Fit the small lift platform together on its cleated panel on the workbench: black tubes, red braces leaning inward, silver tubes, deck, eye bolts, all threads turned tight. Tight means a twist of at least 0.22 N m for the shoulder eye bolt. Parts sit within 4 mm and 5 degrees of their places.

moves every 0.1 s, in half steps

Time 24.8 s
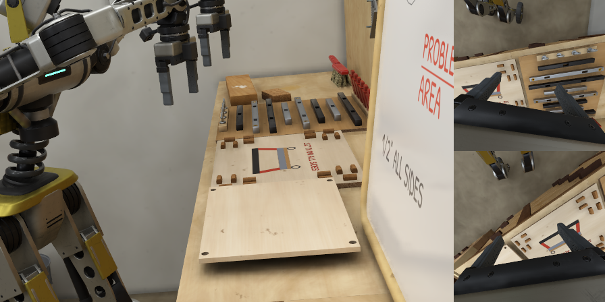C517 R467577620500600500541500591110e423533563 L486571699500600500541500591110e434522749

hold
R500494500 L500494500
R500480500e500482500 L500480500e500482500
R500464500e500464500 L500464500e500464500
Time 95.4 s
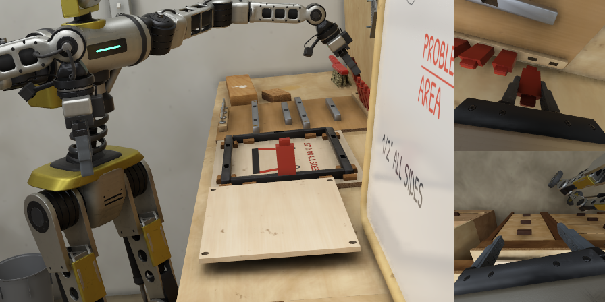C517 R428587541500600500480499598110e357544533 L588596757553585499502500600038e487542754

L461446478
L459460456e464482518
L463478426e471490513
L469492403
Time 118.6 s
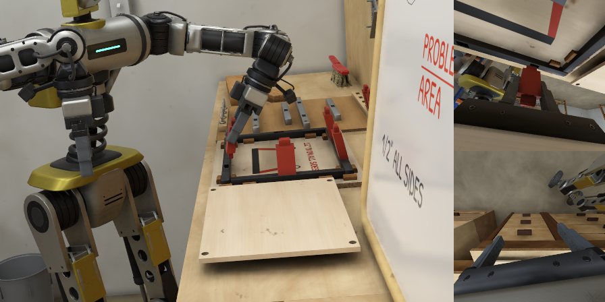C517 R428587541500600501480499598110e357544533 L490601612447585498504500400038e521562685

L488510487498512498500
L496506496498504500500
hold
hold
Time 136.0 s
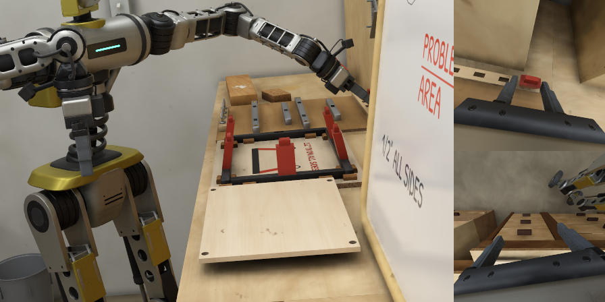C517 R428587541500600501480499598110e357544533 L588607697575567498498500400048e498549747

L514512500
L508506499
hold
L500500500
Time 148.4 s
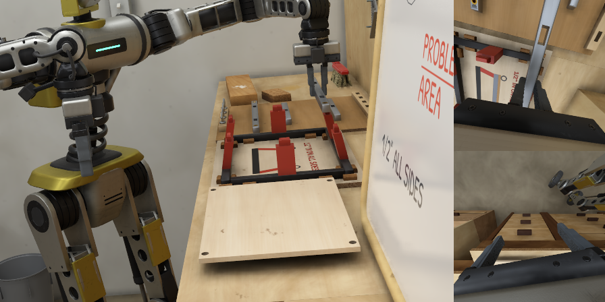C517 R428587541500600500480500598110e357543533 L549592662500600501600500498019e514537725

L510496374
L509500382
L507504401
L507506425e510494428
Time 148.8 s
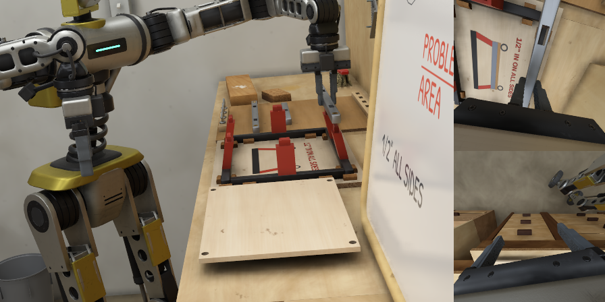C517 R428587541500600500480500598110e357543533 L550593637499600501600501498019e521535702

L505508457e505496455
L504506479
L501504494
hold
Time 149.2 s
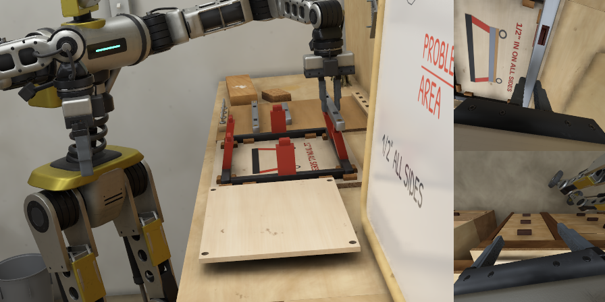C517 R428587541500600500480499598110e357543533 L551594630500600500600500498019e521534696

hold
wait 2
L500500500
L500502500
L500506500
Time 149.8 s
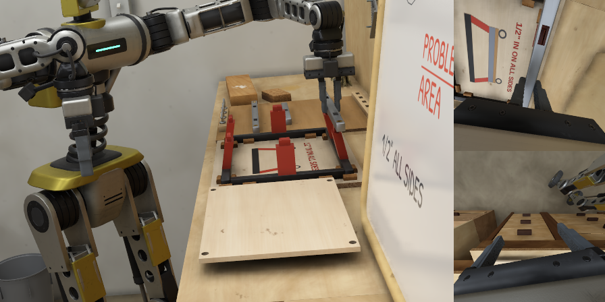C517 R428587541500600501480499598110e357543533 L551595630500600500600500498019e522535696

L498508500
L498512500
L500514500
L500516500
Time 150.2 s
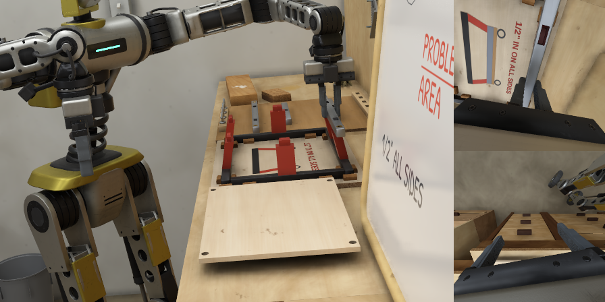C517 R428587541500600501480499598110e357543533 L551598630500600500600500498019e522536696

L500514500
L500510502
L500504500
hold
hold
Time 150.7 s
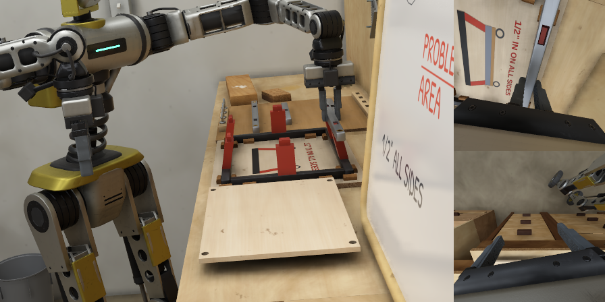C517 R428587541500600501480499598110e357543533 L551600630500600500600500498019e522537696

L500502500500500500513
hold
hold
hold
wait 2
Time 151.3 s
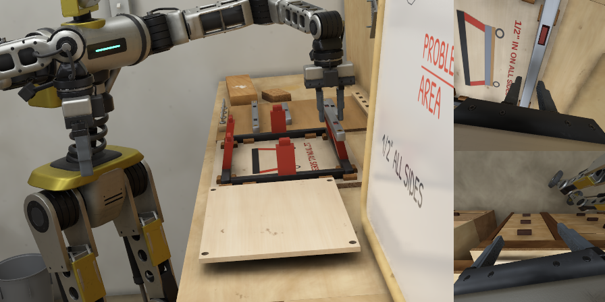C517 R428587541500600501480499598110e357543533 L551600630500600500600500498032e522537696

L500494500
L500484500
L500468500
L498456502
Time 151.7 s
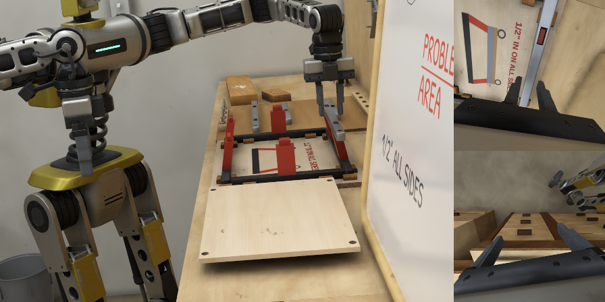C517 R428587541500600501480499598110e357543533 L551595630500600500600500498032e522536696

L495448513
L489450525e493476527
L480468551e490484553
L472488574e485496578
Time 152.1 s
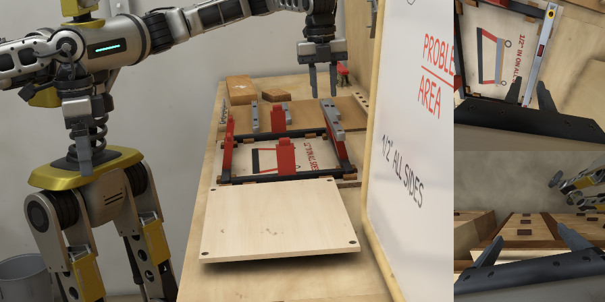C517 R428587541500600501480499598110e357543533 L547587638500600500600500497032e520532703

L465508595
L458522607500500500503
L455528614
L455528616
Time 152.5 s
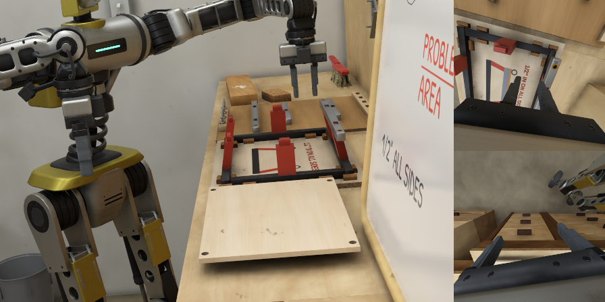C517 R428587541500600501480499598110e357543533 L538591662501600500600499498035e513537726

L455528616
L455528616
L455528614
L455528614
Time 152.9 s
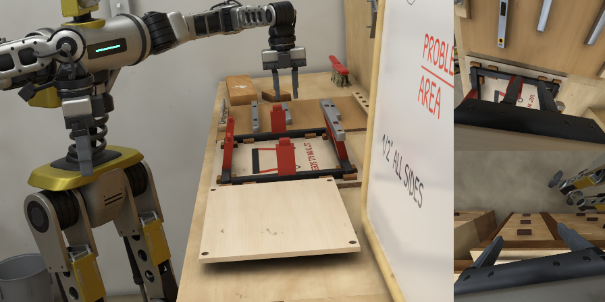C517 R428587541500600501480499598110e357543533 L528597687501600499600499497035e496548748

L457526614e393558569
L457528616
L455528614500500502500
L453528614e375522536
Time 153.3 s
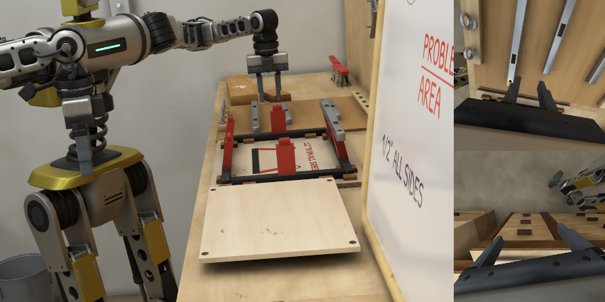C517 R428587541500600501480499598110e357543533 L519603712500600499600500497035e471559761

L456528612
L460530605e391496515
L466530588e412482508
L474526567
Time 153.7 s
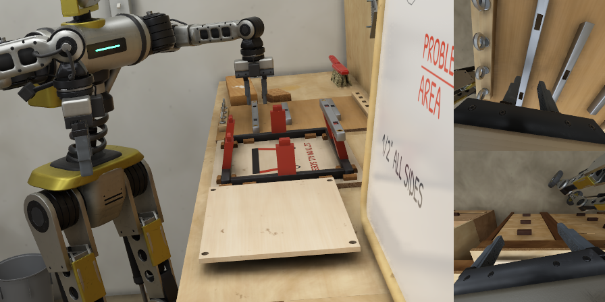C517 R428587541500600501480499598110e357543533 L511609731500600499600500498035e447559765

L485520542
L494516519
L499508506
hold
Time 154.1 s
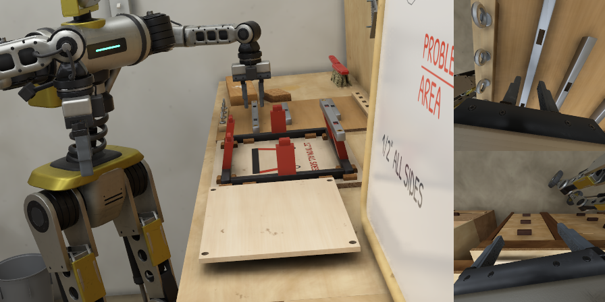C517 R428587541500600501480499598110e357543533 L509612737500600500600500498035e442558765

hold
hold
L500512500
L500522498
L500532500
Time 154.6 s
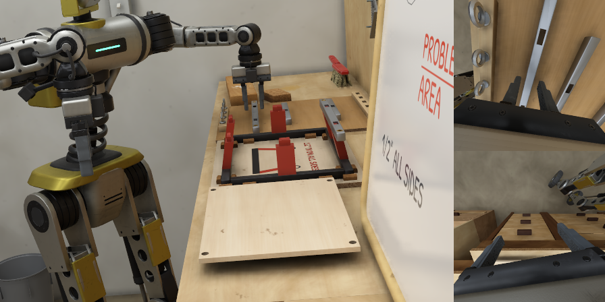C517 R428587541500600501480499598110e357543533 L509615737500600500600500498035e442558765

L502534500
L500526500e502510498
L500514500
L500506500
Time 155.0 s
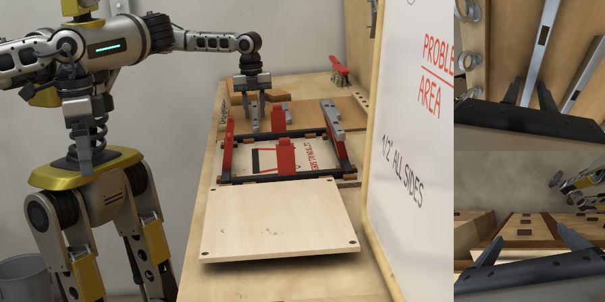C517 R428587541500600501480499598110e357543533 L509620737500600500600500498035e443560765

hold
hold
L500500500500500500465
hold
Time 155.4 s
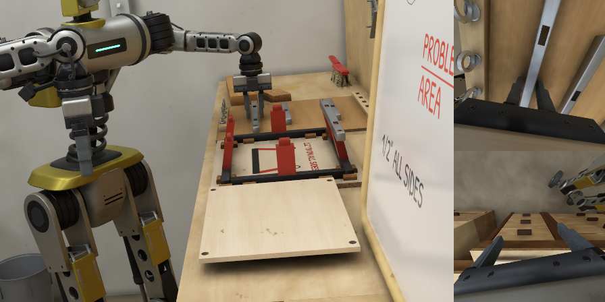C517 R428587541500600501480499598110e357543533 L509620737500600500600500498018e443560765

hold
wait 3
L500494500
L500484500
L500466500
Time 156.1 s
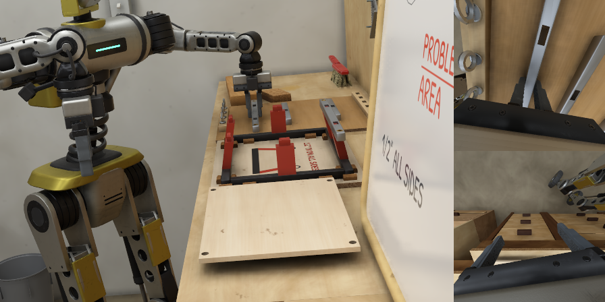C517 R428587541500600501480499598110e357543533 L509619737500600500600500498019e443559765

L500450498
L500434498e500492502
L500424498e506492501
L499424490e512472503
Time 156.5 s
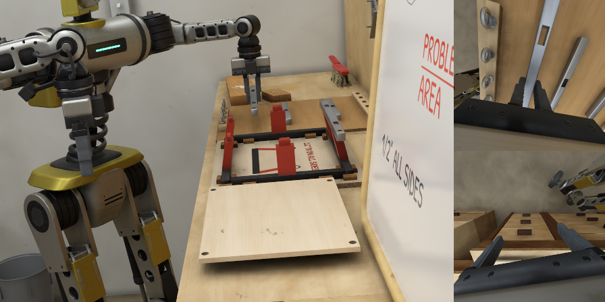C517 R428587541500600501480499598110e357543533 L509606736500600500600500498019e443557765

L499432478e521462504
L503448453e531468505
L508464429e551466502
L517480405
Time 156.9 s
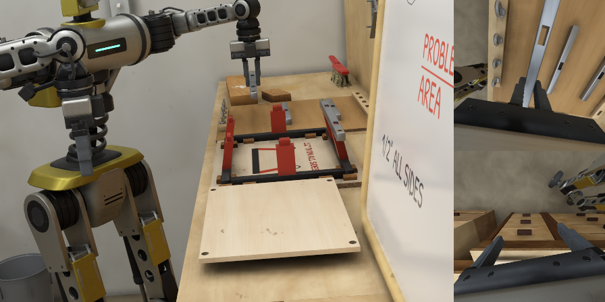C517 R428587541500600500480500598110e357543533 L510594727500600500600500498019e450549766

L524490391
L527496382500500500500
L525496380
L516496379
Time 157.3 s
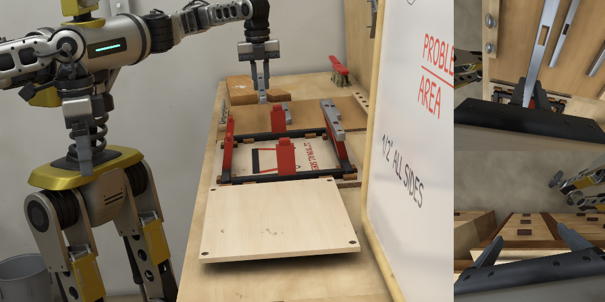C517 R428587541500600500480500598110e357543533 L515593702500600501600500498019e475546761

L506496380
L494496380
L484496379
L472496380
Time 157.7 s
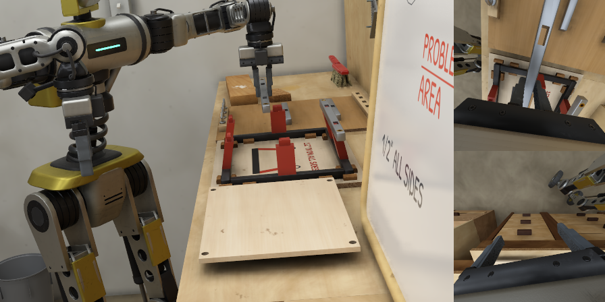C517 R428587541500600500480500598110e357543533 L514592676500600501600500498019e499546745

Re500500502 L461496386e585494400
L449496391e573488395
L442494394e563490384
L438496398e553494379
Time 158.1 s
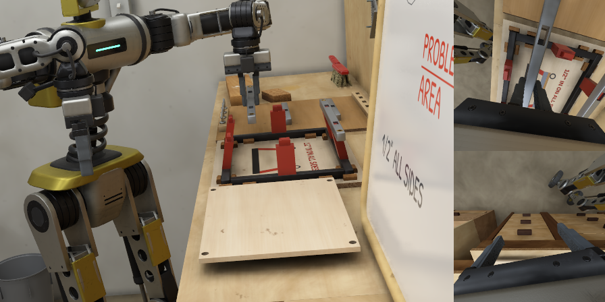C517 R428587541500600500480500598110e357543533 L504592652500600501600500498019e516545722

Re502508500 L441500404e538490379
L451504421
L465508440
L482508462
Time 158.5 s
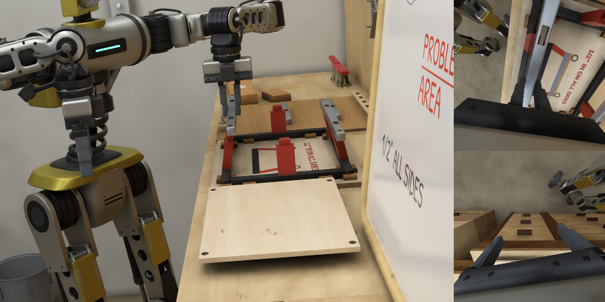C517 R428587541500600501480499598110e357544533 L493593634500600500600500498019e522544700

L492508483
L497504494
hold
hold
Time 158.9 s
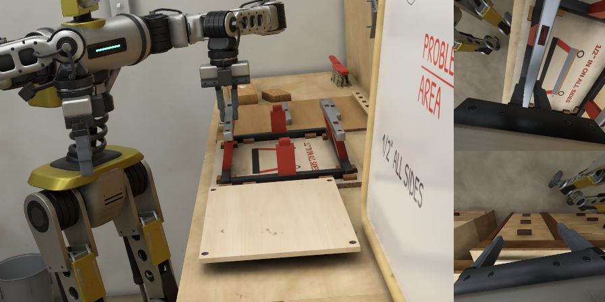C517 R428587541500600501480499598110e357544533 L492594632500600500600500498019e523545697

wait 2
L500500502
L500504502
L498506502
L498508500
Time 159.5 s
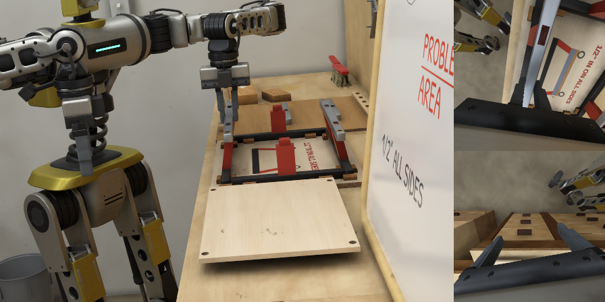C517 R428587541500600501480499598110e357544533 L492596632500600500600500498019e522545697

L500510500
L500514500
L500516500
L500516500
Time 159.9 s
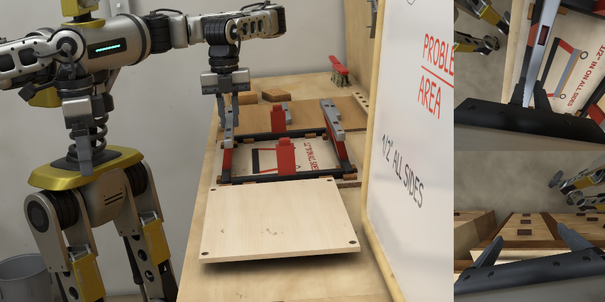C517 R428587541500600501480499598110e357544533 L492599632500600500600500498019e523547697

L500512500
hold
hold
L500502500500500500513
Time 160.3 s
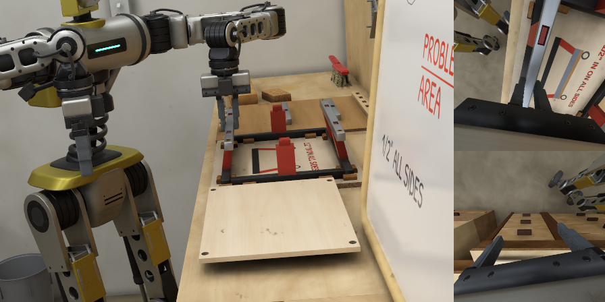C517 R428587541500600501480499598110e357544533 L492600632500600500600500498019e522547697

hold
hold
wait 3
L500494500
L500484500
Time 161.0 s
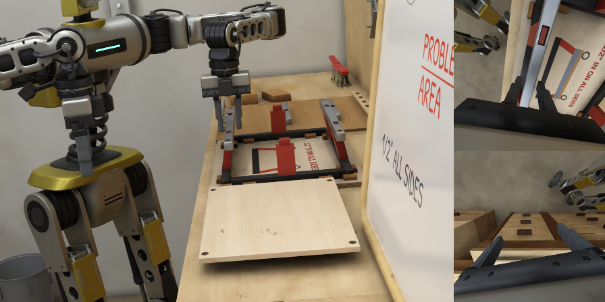C517 R428587541500600501480499598110e357544533 L492600632500600500600500498032e522547697

L500468500
L500456502
L507450511
L517450522
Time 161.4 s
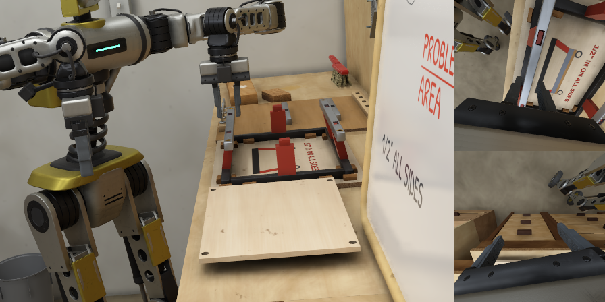C517 R428587541500600501480499598110e357544533 L492591633500600500600500498032e522544698

L533466543
L547486563
L560506584
L567520595
